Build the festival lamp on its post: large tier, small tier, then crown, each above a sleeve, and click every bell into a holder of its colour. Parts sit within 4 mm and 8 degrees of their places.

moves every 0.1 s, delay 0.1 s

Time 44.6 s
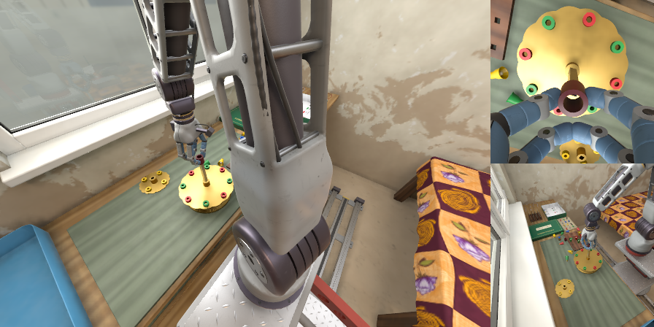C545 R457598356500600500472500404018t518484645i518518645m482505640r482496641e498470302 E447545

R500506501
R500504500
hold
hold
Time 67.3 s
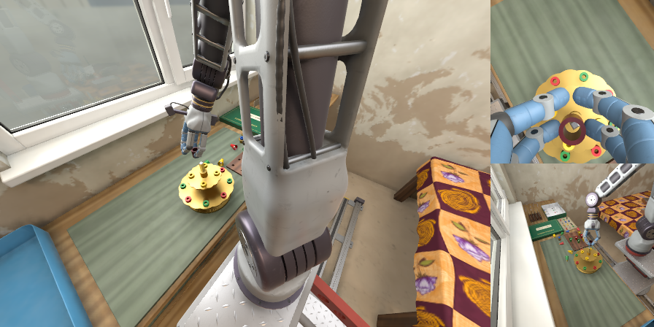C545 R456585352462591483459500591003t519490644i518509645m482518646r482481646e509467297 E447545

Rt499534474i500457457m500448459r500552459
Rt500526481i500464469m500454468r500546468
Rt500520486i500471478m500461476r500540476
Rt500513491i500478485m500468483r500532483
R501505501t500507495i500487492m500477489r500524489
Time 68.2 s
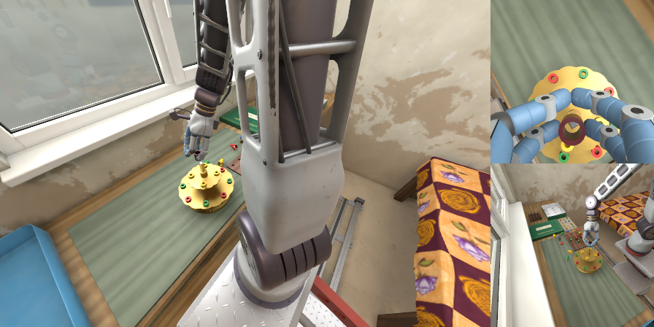C545 R457591353462591483459500591001t518491643i518508644m482518646r482481646e507468301 E447545

R501513501t500507498i500490496m500484494r500517494
R501511500t500524487i500467478m500463479r500537479
R500510500t500535475i500454458m500449460r500551461
R500509500t500530478i500461464m500451463r500549464
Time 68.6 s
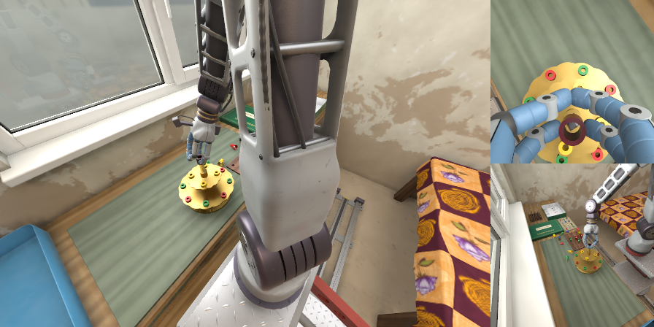C545 R458596354462591483459500591000t518495642i518505643m482517646r482482646e506469304 E447545

R500508500t500523484i500467473m500458472r500542473
R500505499t500516490i500474482m500465481r500535481
Rt500510494i500482489m500473488r500527488
R500500500t500503498i500491495m500482493r500518493
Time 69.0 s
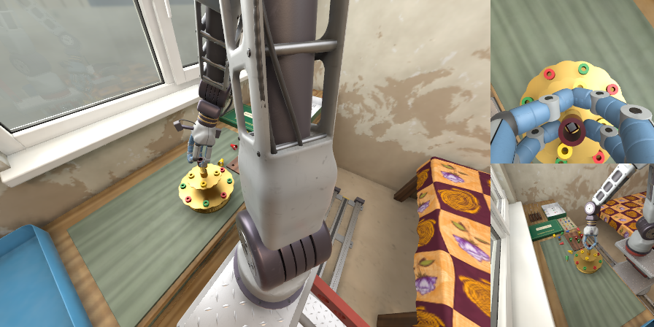C545 R457598353462591483459500591000t518496641i518505643m482516645r482482646e505470307 E447545

Rt500496501i500500501m500492498r500508498
Rt500494502i500505503m500497499r500503499
Rr500504499
R500503500t500503499i500495498m500489496r500512496
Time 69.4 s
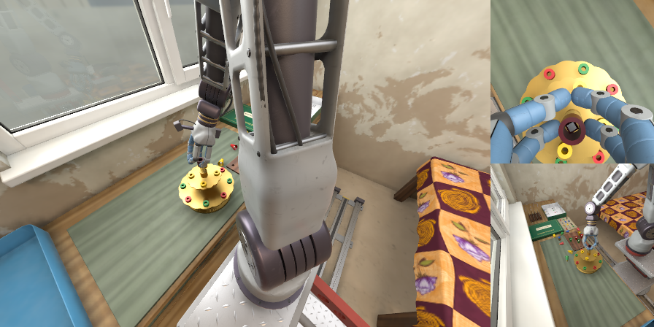C545 R457598354462591483459499591003t518490643i518509645m482518646r482481646e505470307 E447545

R500510502t500521489i500472481m500467482r500534482
R500516502t500534477i500456461m500451464r500549464
R500519502t500531477i500460462m500451462r500550462
R501518501t500524483i500466471m500457471r500544471
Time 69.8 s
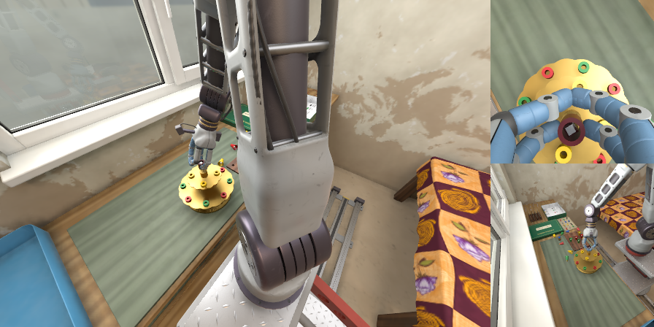C545 R457604354462591483459500591000t518496641i518505643m482516645r482482646e503472312 E447545

R501513501t500517488i500472480m500465479r500537479
R501508501t500511493i500480487m500472486r500530486
Rt500504497i500489494m500481492r500521492
Rt500498500i500499499m500491497r500511496
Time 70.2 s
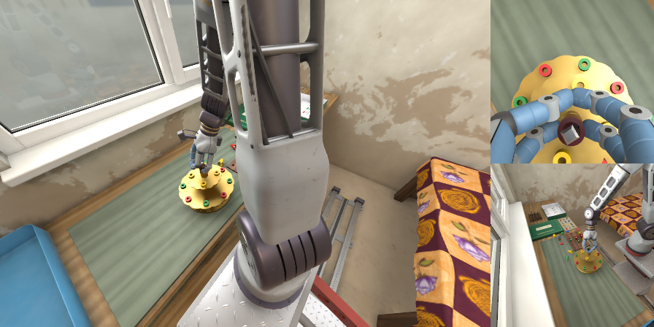C545 R457607354462591483459500591000t518495641i518505643m482516645r482481646e502473314 E447545

Rt500494503i500505503m500498500r500504500
Rt500495502i500505503r500505499
Rr500505499
Rt500503499i500497498m500492497r500510497
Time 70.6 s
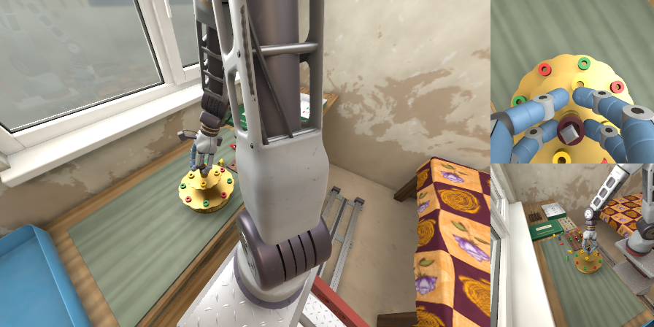C545 R458608354462591483459500591005t518489644i518510646m482517646r482480646e502473315 E447545

R500498501t500497501i500503500m500498499r500505498
R500497502t500486503i500515502m500506501r500497500
Rt500479503i500522503m500510501r500493501
Rm500511501r500493501
Rt500492500i500510500m500507500r500494500
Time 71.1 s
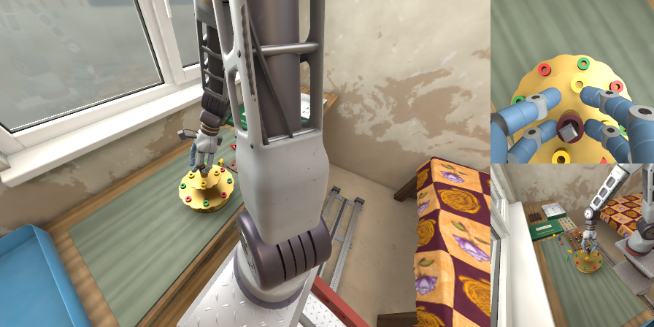C545 R458607355462591483459500591025t518478646i518520647m482521646r482477646e502473314 E447545

Rt500499500m500503500r500497500
Ri500500499
hold
R501497501
R504490502
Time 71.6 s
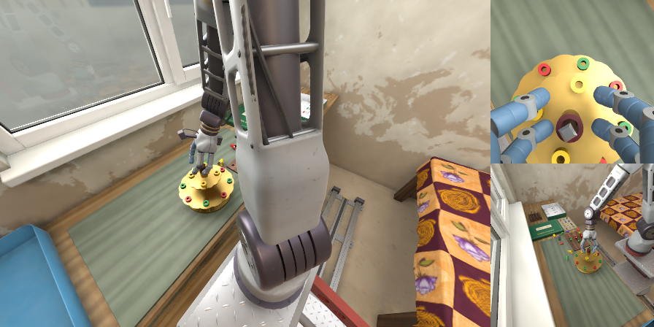C545 R458607355462591483459499591041t518471646i518528647m482528647r482472647e502473314 E447545

R509480506500500499500t500497500i500503500m500504500r500497500
R516468513501500498500t500495501i500505500m500506500r500495500
R523464523501500496500r500495500
R528472537502500495500
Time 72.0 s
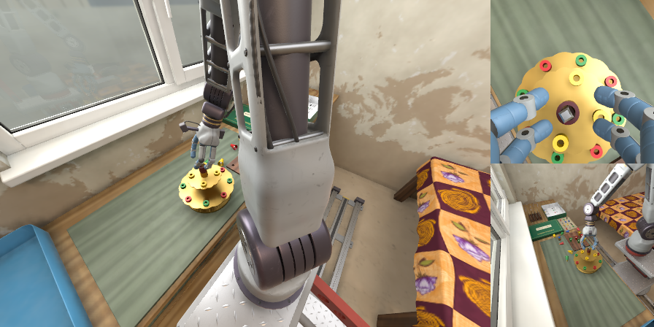C545 R461599357463591484459500591045t518469646i518530647m482530647r482470647e506471309 E447545

R529488549502500494500t500499500
R527504555502500494500
R524516557502500494500
R521524557503500493500
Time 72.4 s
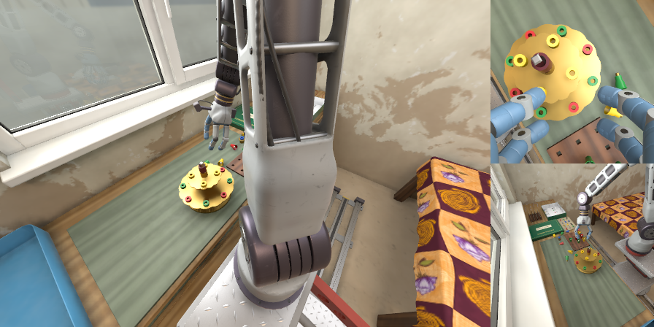C545 R473593376470594486459500591051t518466647i518533647m482533647r482467647e508472314 E447545

R520527556504500492500
R519528555504500492500
R519528555504500493500
R518528555504500493500
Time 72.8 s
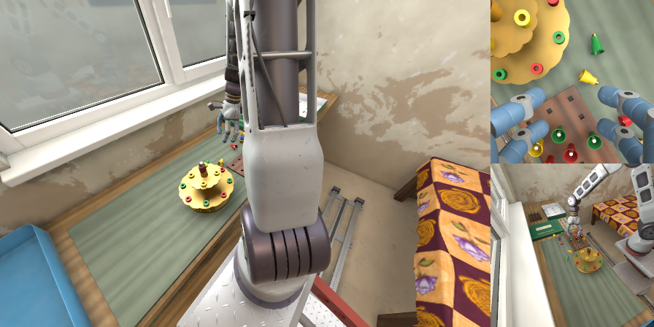C545 R482604402480598491459501591051t518466647i518533647m482533647r482467647e507484338 E447545

R518528556504500493500
R519528556504500492500
R519529555504500493500
R518531554503501493500
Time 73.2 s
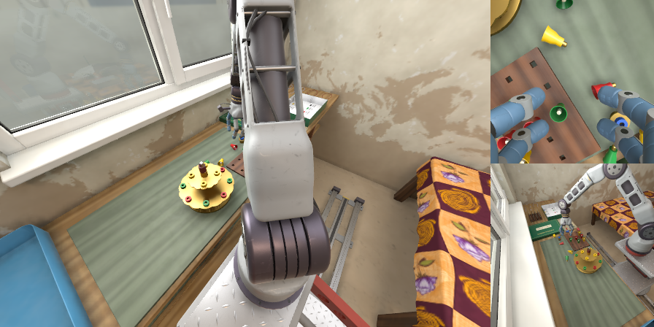C545 R489614422489599494459501591051t518466647i518533647m482533647r482467647e506495351 E447545

R517533551503501494500
R515536546503500495500
R513535538503500496500
R507530525502500497500
